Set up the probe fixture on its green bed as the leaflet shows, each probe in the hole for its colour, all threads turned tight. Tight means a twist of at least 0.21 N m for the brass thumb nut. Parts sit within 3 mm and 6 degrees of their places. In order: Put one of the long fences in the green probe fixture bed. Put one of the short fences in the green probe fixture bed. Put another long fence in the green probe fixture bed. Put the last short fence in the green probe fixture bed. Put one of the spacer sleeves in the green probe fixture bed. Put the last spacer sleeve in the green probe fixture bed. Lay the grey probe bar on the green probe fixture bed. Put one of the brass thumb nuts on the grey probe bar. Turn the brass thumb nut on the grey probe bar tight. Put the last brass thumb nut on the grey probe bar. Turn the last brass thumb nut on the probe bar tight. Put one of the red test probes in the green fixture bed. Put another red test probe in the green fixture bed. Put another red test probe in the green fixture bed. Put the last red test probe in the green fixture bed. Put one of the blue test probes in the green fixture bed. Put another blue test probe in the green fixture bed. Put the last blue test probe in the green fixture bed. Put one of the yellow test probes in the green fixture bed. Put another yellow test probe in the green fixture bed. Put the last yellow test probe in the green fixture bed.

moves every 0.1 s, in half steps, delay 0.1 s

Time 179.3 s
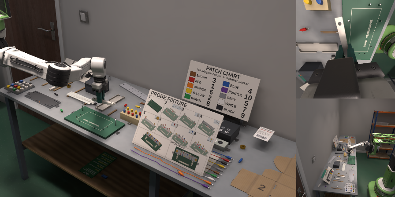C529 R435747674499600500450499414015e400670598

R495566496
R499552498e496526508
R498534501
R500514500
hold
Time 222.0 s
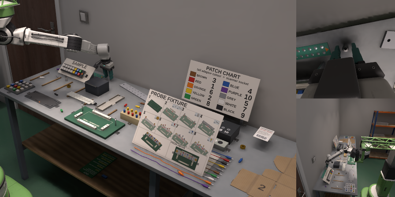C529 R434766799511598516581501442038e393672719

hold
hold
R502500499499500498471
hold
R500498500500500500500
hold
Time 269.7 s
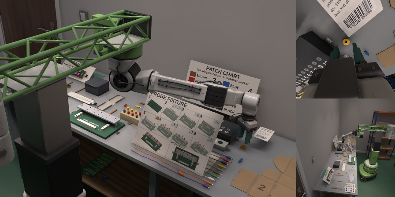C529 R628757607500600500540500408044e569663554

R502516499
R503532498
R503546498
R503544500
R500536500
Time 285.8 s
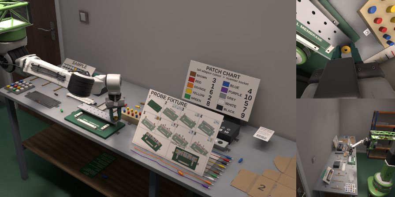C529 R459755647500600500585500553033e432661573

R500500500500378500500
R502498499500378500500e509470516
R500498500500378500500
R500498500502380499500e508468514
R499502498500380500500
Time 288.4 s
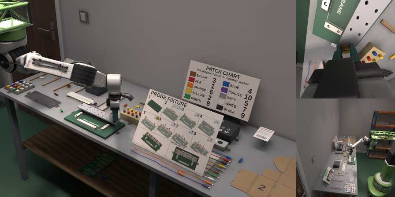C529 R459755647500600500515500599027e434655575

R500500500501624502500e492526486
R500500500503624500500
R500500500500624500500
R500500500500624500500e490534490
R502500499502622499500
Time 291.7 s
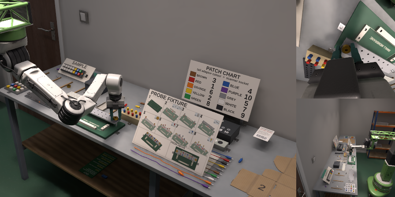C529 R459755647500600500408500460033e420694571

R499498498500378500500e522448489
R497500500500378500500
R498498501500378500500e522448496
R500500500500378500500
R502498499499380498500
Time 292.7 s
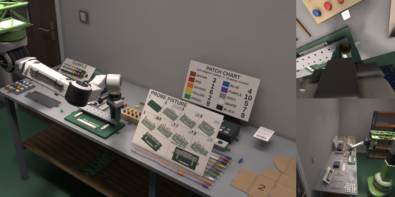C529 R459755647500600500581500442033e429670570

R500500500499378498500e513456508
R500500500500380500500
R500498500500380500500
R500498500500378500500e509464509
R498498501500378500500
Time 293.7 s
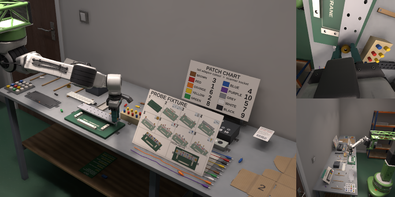C529 R459755647500600500497500600033e434653577

R500498500500378500500e506470515
R499500498500378500500
R500500500500404500500
R500500500500452500500
hold
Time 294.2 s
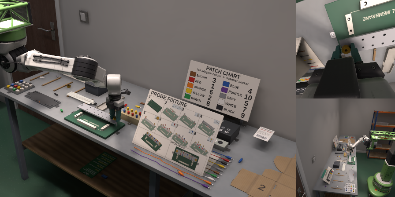C529 R459755647500600500415500553033e435648580

hold
hold
R500498500500500500467
hold
hold
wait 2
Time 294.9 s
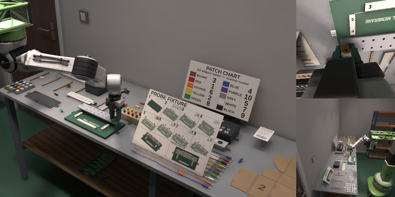C529 R459755647500600500415500553027e435648580

R500500500
R500500500500526500500
R500500500500574500500e498512494
R500500500500608500500
R500500500500620500500
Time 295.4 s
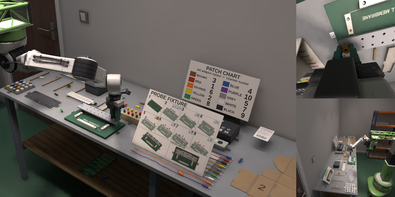C529 R459755647500600500438500579027e435650578

R500500500500622500500e496524488
R500500500500622500500
R500500500501622502500
R500500500501622502500
R502500499500622500500e492528489
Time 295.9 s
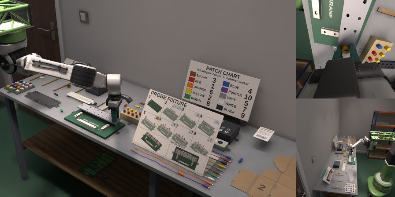C529 R459755647500600500552500585027e433658574

R502500499500620500500
R500500500500622500500
R500500500500622500500e491534491
R500500500500622500500
R502500499500622500500e490534493
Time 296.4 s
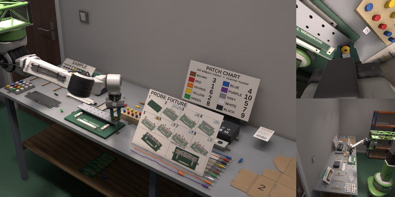C529 R459755647500600500600500503027e431666572

R502500499500622500500
R502500499500620500500e487538492
R500500500502620499500
R500500500502622499500e485538493
R500500500501622502500
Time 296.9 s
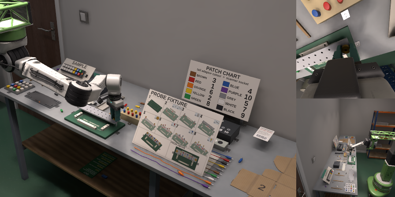C529 R459755647501600500537500407027e427677570

R502500499501622502500
R502500499502622499500e482544499
R502500499502622499500
R500500500502622499500e480546502
R500500500502622499500
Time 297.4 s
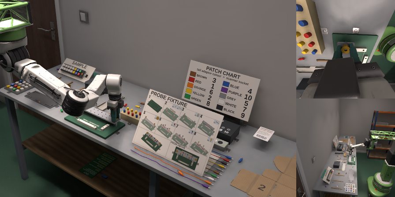C529 R459755647500600500433500425027e422689570

R503500500502620499500e479548508
R503500500502620499500
R503500500502596499500e480540510
R503500500500550500500
hold
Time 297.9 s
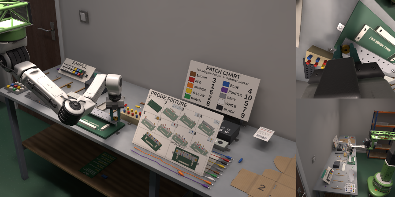C529 R459755647500600500400500501027e417699572

hold
R503500500502498499510
R503500500502498499507
hold
hold
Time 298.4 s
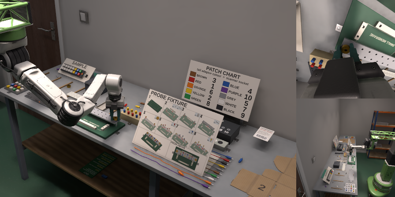C529 R459755647500600500400500504032e417699572

R498500501500490500500
R497500500500450500500
R498498501500406500500e522458489
R500498500499384498500
R500498500499378498500e526444491
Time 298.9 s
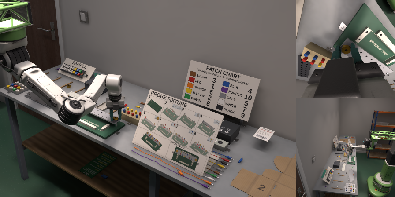C529 R460755647500600500409500459034e421692570

R498500501500378500500
R500498500500378500500e521448495
R500500500500378500500
R500498500500380500500
R497500500500380500500e517456503
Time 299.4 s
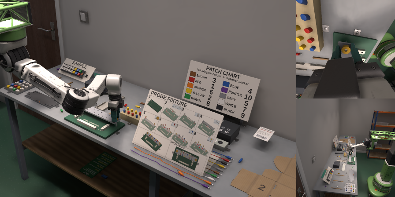C529 R460755647500600500496500400034e426680569

R500498500500378500500
R500498500499378498500
R500500500499378498500e515460507
R500500500500378500500
R500500500500380500500e513458508
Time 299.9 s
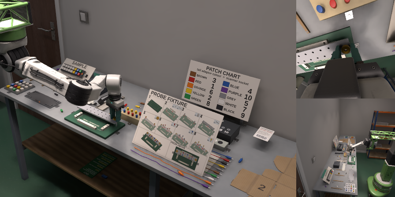C529 R459755647501600500588500452034e430669571

R500500500500380500500
R499498498499378498500
R500498500499378498500
R498498501500378500500e511466515
R500500500500378500500
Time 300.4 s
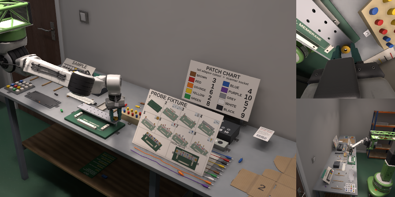C529 R459755647500600501582499557034e433660574

R502500499500378500500
R499500498500380500500e509470516
R500498500499380498500
R498498501499378498500
R498498501500378500500e506472515
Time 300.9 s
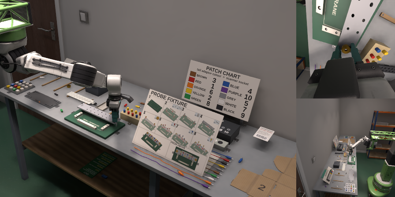C529 R459755647500600500475500597034e435652577

R499500498500378500500
R502500499500386500500
R500500500500428500500
R500498500500472500500
hold
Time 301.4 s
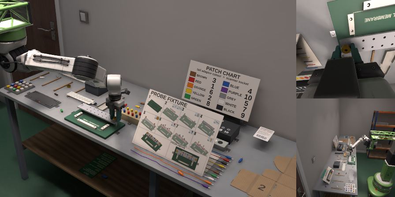C529 R459755647500600500415500553034e436648580

hold
R500500500500502500467
hold
hold
hold
hold
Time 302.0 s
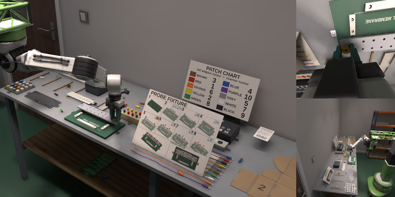C529 R459755647500600500415500553026e436648580

hold
R500498500500508500500
R500498500500548500500e498506494
R500498500500594500500
R500498500500616500500e496520488
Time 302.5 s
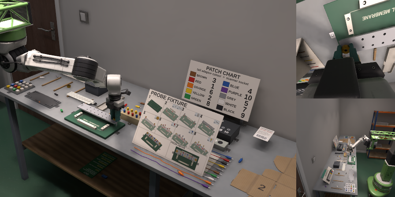C529 R459755647500600500438500578025e435650579

R500498500500620500500
R500498500500622500500e495522489
R500498500500622500500
R500498500502622499500e493528487
R500498500502622499500
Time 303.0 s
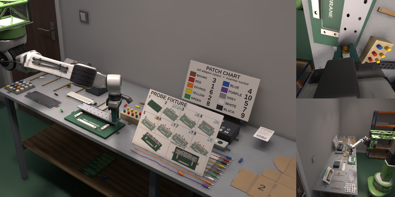C529 R459756647500600500542500591025e434657575

R502498499503622500500e492528486
R502498499503622500500
R502498499500622500500
R500498500500622500500e489534488
R500498500500622500500
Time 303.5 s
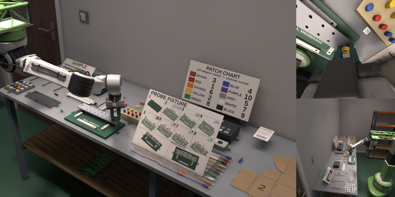C529 R459756647500600500600500503025e431665572

R500498500500622500500e489534491
R502498499500622500500
R502498499502622499500e487536492
R502498499502622499500
R500498500502620499500e485538493
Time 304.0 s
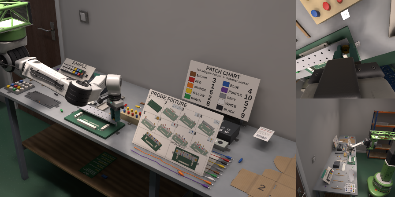C529 R459756647500600500547500412025e428675570

R500498500502620499500
R500498500503622500500
R502498499503622500500e480546500
R502498499502622499500
R502498499502622499500e481544504
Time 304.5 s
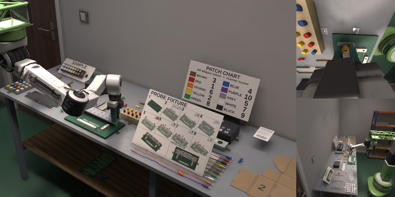C529 R459756647500600500442500418025e423687570

R500498500502622499500
R503498500502622499500e477548509
R503498500502614499500
R503498500502572499500
R503498500502528499500
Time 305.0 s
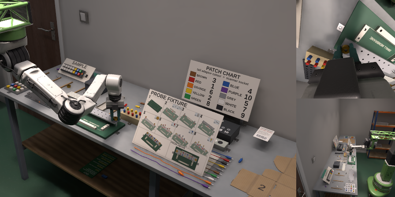C529 R459756647500600500400500501025e417699572

hold
hold
R503498500502498499510
R503498500502498499508
hold
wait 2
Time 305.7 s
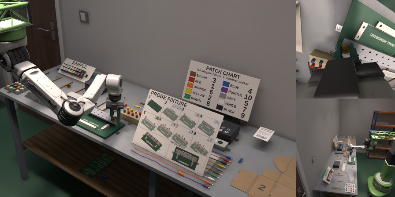C529 R460756647500600500400500504033e417699572

hold
R497500500500492500500
R497500500500450500500e514474492
R498500501500406500500
R500498500500384500500e526448488
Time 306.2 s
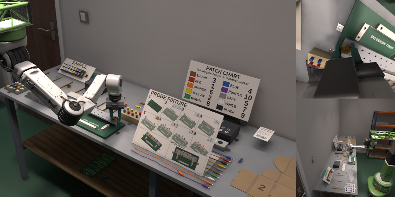C529 R459756647500600500402500480033e419695571

R498498501500378500500
R500498500500378500500e522448494
R498500501500378500500
R500500500500378500500e520452500
R500500500500378500500
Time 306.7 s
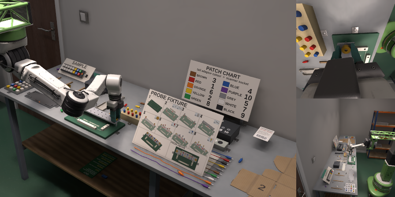C529 R459756647500600500474500403033e425682569

R500498500500380500500e518452501
R500498500500380500500
R500498500500378500500
R499500498500378500500e514458505
R500500500500378500500
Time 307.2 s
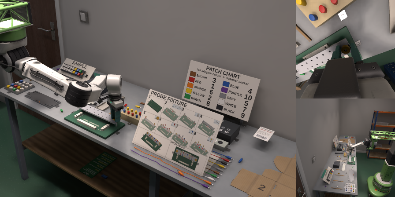C529 R459756647500600500575500433033e429671570

R500498500499378498500
R500498500500380500500e510460507
R500498500500380500500
R500500500500378500500
R497500500500378500500e511468515
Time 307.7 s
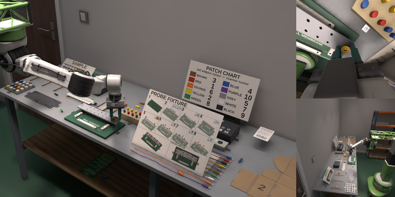C529 R460756647500600500593500537033e432661573

R499498498502378499500
R500498500502378499500
R500500500500378500500e508472514
R500500500499380498500
R500500500499380498500e507472517
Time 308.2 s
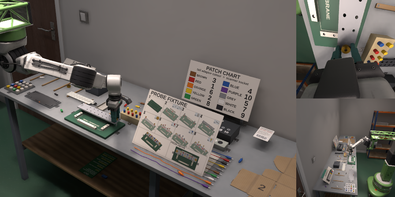C529 R459756647500600500508500600033e434654577

R500498500500378500500
R502498499500378500500e505474514
R499500498500386500500
R498498501500428500500
R500498500500472500500e502490506
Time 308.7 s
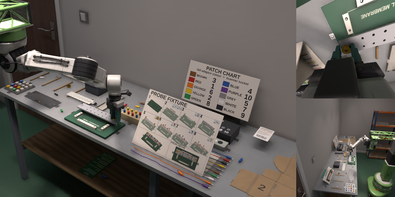C529 R459756647500600500418500557033e436648580

hold
R500500500
R500500500500502500467
R500500500
hold
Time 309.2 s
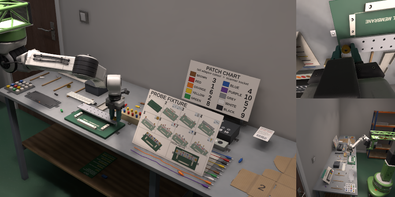C529 R459756647500600500415500553033e436647581

hold
hold
hold
R500500500500508500500
R500500500500544500500
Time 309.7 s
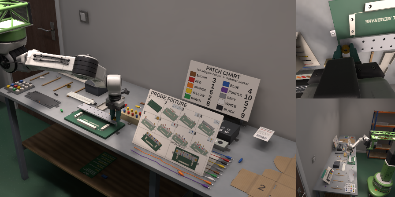C529 R459756647500600500416500555027e436648580

R500500500500586500500
R500500500500608500500e496520488
R500500500500612500500
R500498500500612500500
R500498500500612500500e495522489
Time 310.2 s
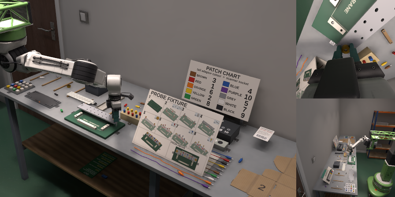C529 R459756647500600500492500600027e434653577

R500498500500612500500
R500498500500612500500
R500498500500612500500e493528487
R500498500500612500500
R500498500500612500500e493526490
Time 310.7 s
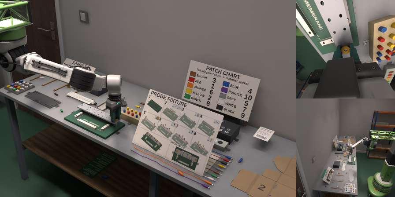C529 R459756647500600500581500559027e433660574

R500498500502612499500
R500498500502612499500e491528491
R500498500502612499500
R500498500502612499500e489530488
R500498500502614499500
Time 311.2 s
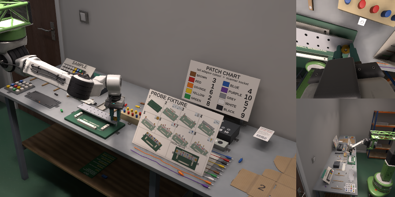C529 R459756647500600500588500453027e430668571

R502498499500614500500
R502498499500612500500e488534494
R502498499502612499500
R500498500502612499500e486534495
R500498500501612502500
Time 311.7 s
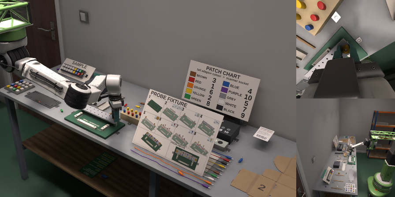C529 R459756647501600500507500400025e427678570

R500498500501610502500
R500498500500594500500e486536501
R500498500500574500500
R500498500500562500500
R500500500503558500500e490520500
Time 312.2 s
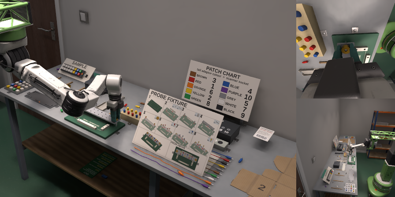C529 R459756647500600500440500420027e423687570

R498500501502556499500
R498500501500552500500
R500500503500532500500
hold
hold
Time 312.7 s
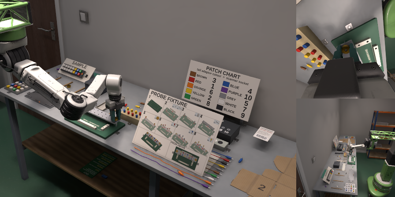C529 R459756647500600500420500440025e422690570

R501500502502504499510
R501500502502504499508
hold
R500500503500504500500
hold
R498500501
R499500498502494499500
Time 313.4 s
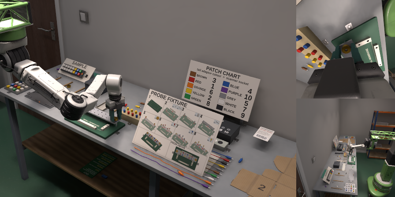C529 R459756647500600500419500441033e422690570

R500500500500452500500e509478496
R500500500500408500500
R500498500500384500500e522450496
R499498498500380500500
R500498500500380500500e518452501
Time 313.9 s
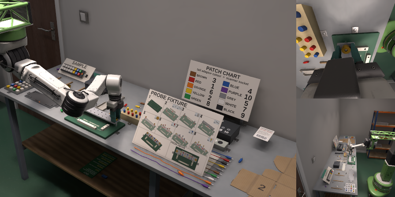C529 R459756647500600500472500404033e425681569

R498500501500382500500
R500500500499382498500
R499500498500380500500e516456505
R500498500500380500500
R500498500500380500500
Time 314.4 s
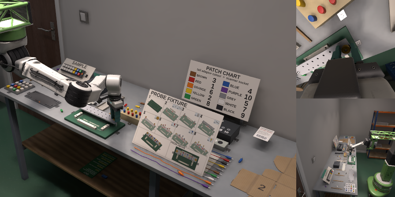C529 R459756647500600500572500431033e429670571

R500498500500380500500e513464511
R499500498500388500500
R500498500500430500500
R500500500500472500500
hold
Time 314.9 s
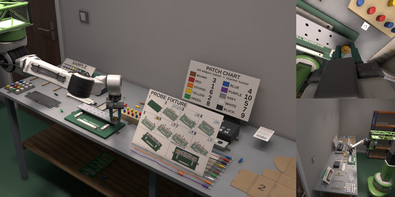C529 R459756647500600500600500510033e431664572

hold
R500498500500502500467
hold
hold
hold
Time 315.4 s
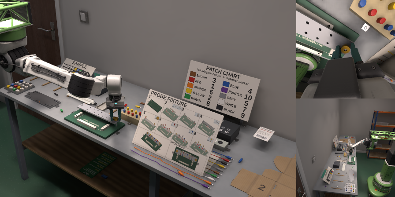C529 R459756647500600500600500510033e431664572

hold
hold
hold
hold
R500500500499522498500
R500500500499544498500e496508495
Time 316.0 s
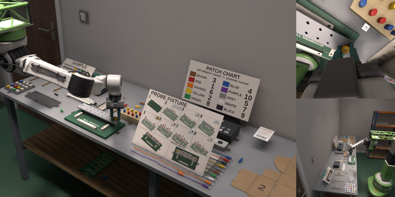C529 R459756647500600500600500504026e431665572

R500500500502552499500
R500500500500552500500
R502500499500558500500
R500500500500560500500e495514496
R502500499500558500500
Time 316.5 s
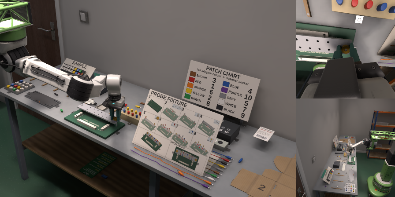C529 R459756647500600500589500454027e430668571

R500500500500554500500
R502500499500534500500
hold
R500500500500502500500
hold
